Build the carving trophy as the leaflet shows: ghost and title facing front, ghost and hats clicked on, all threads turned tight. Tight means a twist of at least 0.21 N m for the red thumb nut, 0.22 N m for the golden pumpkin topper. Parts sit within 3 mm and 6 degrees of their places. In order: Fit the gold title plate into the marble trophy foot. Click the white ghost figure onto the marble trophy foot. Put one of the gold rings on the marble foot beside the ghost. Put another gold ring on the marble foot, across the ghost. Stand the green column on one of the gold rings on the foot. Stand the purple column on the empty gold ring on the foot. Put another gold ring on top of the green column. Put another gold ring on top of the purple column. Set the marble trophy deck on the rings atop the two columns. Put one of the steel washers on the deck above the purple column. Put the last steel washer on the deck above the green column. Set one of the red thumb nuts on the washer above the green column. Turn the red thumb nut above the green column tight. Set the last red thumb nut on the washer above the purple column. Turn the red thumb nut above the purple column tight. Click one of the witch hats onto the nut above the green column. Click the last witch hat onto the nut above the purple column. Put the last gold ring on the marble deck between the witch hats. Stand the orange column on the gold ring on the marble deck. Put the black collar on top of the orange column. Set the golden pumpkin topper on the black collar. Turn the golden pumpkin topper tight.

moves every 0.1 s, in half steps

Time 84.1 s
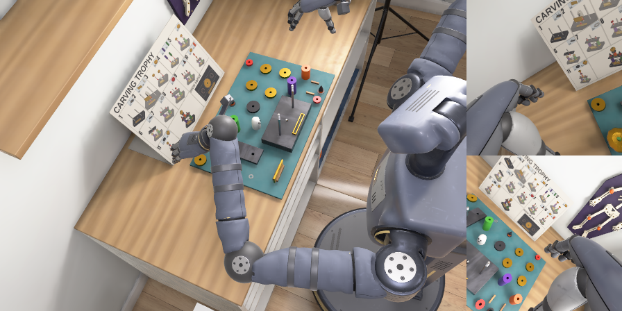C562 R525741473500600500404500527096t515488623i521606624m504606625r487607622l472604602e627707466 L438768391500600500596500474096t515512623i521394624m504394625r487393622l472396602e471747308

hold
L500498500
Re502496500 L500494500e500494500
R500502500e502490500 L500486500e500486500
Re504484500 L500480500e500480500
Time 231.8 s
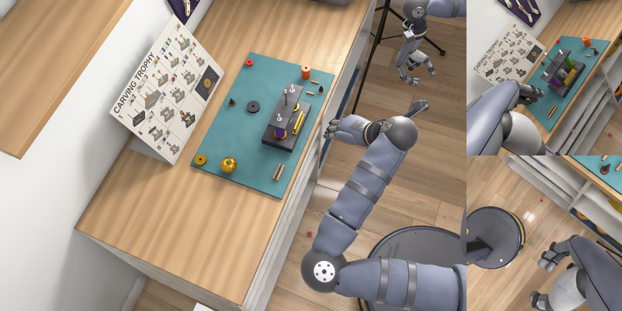C562 R606781449562562452434574510037t515521624i523573625m506573625r490541566l478539559e671727460 L542749380500600500564500423096t515512623i521394624m504394625r487393622l472396602e514725297

R500548498e500540500 L500548498e500544498
R500544498e500540500 L500544498e500542498
R500540500e500540500 L500540500e500540500
R500536500e500538500 L500536500e500538502
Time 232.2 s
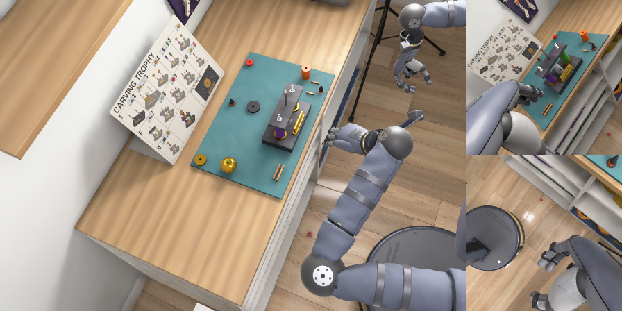C562 R606791449562562452434574510037t515521624i523573625m506573625r490541566l478539559e671736460 L542759380500600500564500423096t515512623i521394624m504394625r487393622l472396602e514734297

R500536500e500538500 L500538500e500538500
R500536500e500538500 L500536500e500538500
R500538500e500538500 L500538500e500538500
R500536498e500538500 L500536500e500536500
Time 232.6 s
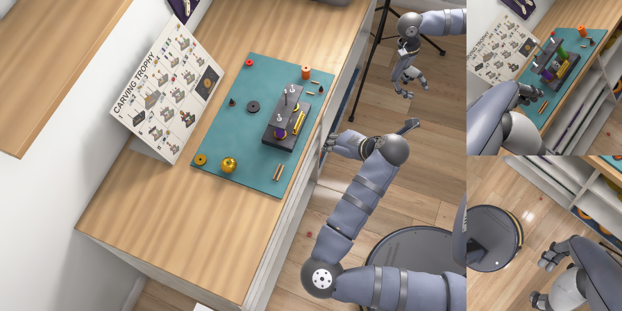C562 R606799449562562452434574510037t515521624i523573625m506573625r490541566l478539559e671744460 L542767380500600500564500423096t515512623i521394624m504394625r487393622l472396602e514742297

R500538498e500538500 L500540498e500540500
R500538500e500538500 L500538498e500540500
R500538500e500538500 L500538500e500538500
R500538500e500538500 L500538500e500538500
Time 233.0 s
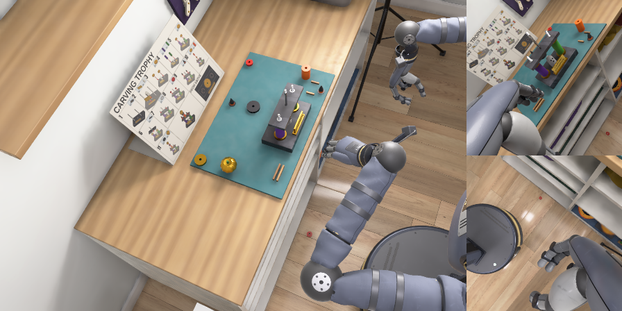C562 R606807449562562452434574510037t515521624i523573625m506573625r490541566l478539559e671752460 L542775380500600500564500423096t515512623i521394624m504394625r487393622l472396602e514751297

R500536500e500538500 L500536500e500536500
R500536500e500538500 L500536500e500536500
R500538500e500538500 L500538500e500538500
R500540500e500538500 L500540500e500540500
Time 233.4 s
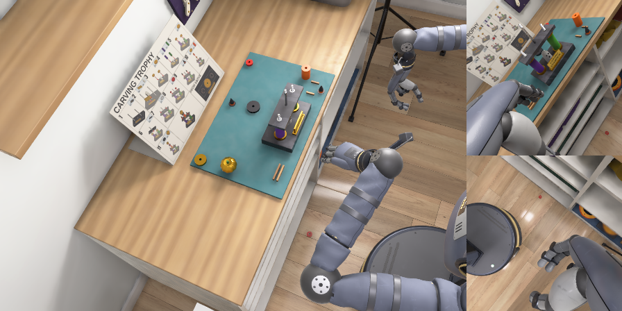C562 R606815449562562452434574510037t515521624i523573625m506573625r490541566l478539559e671760460 L542784380500600500564500423096t515512623i521394624m504394625r487393622l472396602e514759297

R500536500e500538500 L500536500e500538500
R500536498e500538500 L500536498e500538500
R500538498e500538500 L500538498e500538500
R500540500e500538500 L500540500e500538500
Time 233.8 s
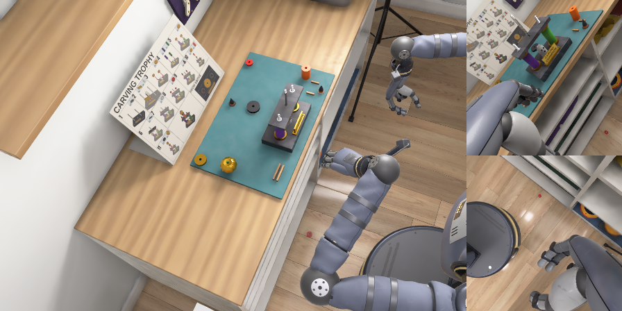C562 R606824449562562452434574509037t515521624i523573625m506573625r490541566l478539559e671769460 L542792380500600500564500423096t515512623i521394624m504394625r487393622l472396602e514767297

R500536500e500538500 L500536500e500536500
R500536500e500538500 L500536500e500538500
R500536500e500538500 L500538500e500538500
R500538500e500538500 L500538500e500538500
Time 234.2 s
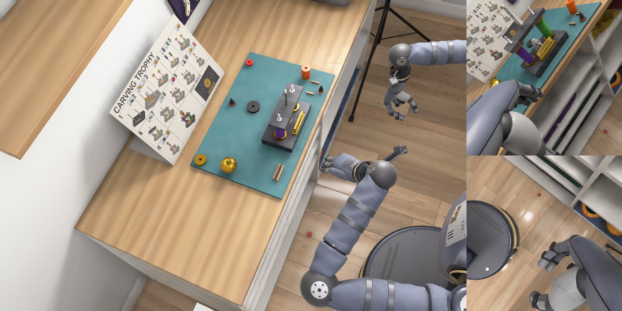C562 R606832449562562452434574510037t515521624i523573625m506573625r490541566l478539559e671777460 L542800380500600500564500423096t515512623i521394624m504394625r487393622l472396602e514775297

R500538500e500538500 L500538500e500538500
R500538500e500538500 L500538500e500538500
R500536500e500538500 L502538498e500538500
R500536500e500538500 L500536498e500538500
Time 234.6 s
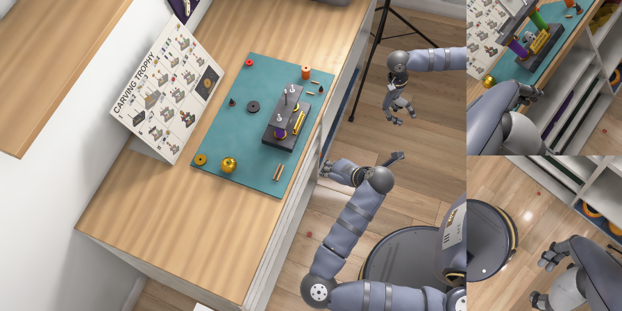C562 R606840449562562452434574509037t515521624i523573625m506573625r490541566l478539559e671785460 L542808380500600500564500423096t515512623i521394624m504394625r487393622l472396602e514783297

R500538500e500538500 L500538500e500538500
R500538498e500538500 L500538500e500538500
R500538498e500538500 L500538500e500538500
R500538500e500538500 L500538500e500538500
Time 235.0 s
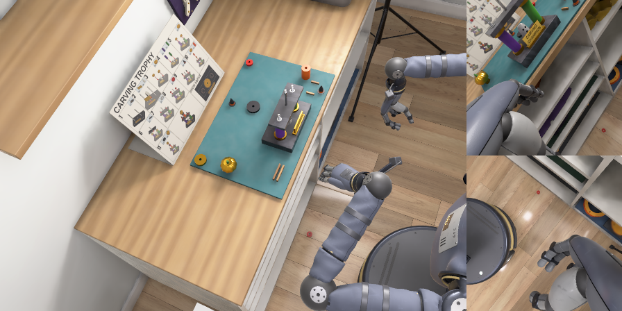C562 R606848449562562452434574509037t515521624i523573625m506573625r490541566l478539559e671793460 L542816380500600500564500423096t515512623i521394624m504394625r487393622l472396602e514792297

R500538500e500538500 L500538500e500538500
R500536500e500538500 L500536500e500538500
R500536500e500538500 L500536500e500538500
R500536500e500538500 L500536500e500536500
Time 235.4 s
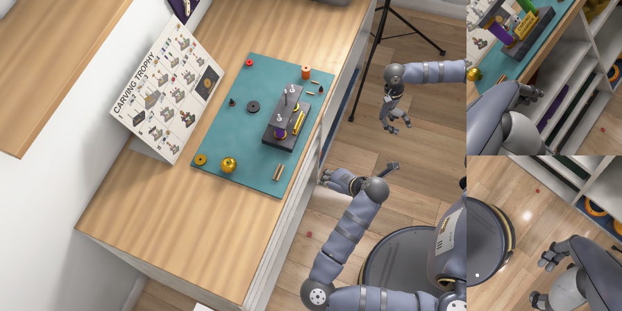C562 R606856449562562452434574510037t515521624i523573625m506573625r490541566l478539559e671801460 L542824380500600500564500423096t515512623i521394624m504394625r487393622l472396602e514800297

R500538500e500538500 L500538500e500538500
R500538500e500538500 L500538498e500538500
R500538500e500538500 L500538498e500538500
R500534498e502536500 L500534500e500536500
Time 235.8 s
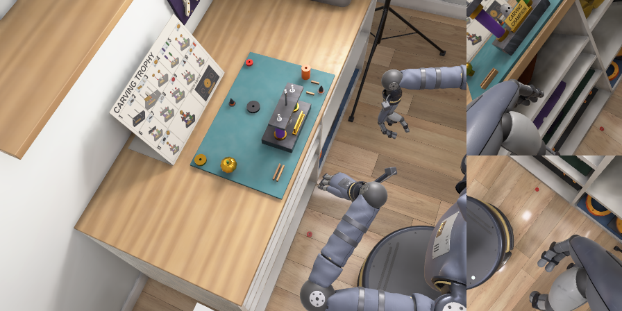C562 R606864449562562452434574510037t515521624i523573625m506573625r490541566l478539559e671810460 L542833380500600500564500423096t515512623i521394624m504394625r487393622l472396602e514808297

R500530498e502536500 L500528500e500532502
R500522500e502532500 L500522500e500526502
R500514500e500520500 L500516500e500518502
R500508500e500508500 L500508500
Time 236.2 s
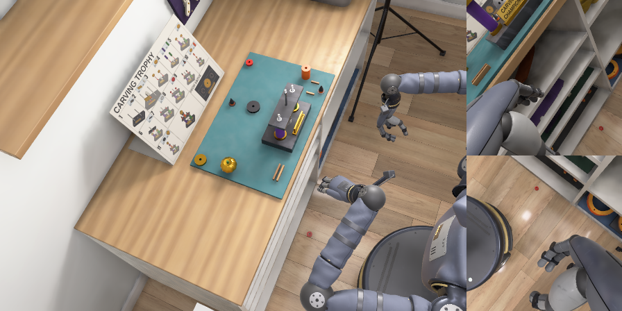C562 R606869449562562452434574510037t515521624i523573625m506573625r490541566l478539559e671816460 L542838380500600500564500423096t515512623i521394624m504394625r487393622l472396602e514814298

Re500502500
hold
hold
hold
R500504500 L500504498
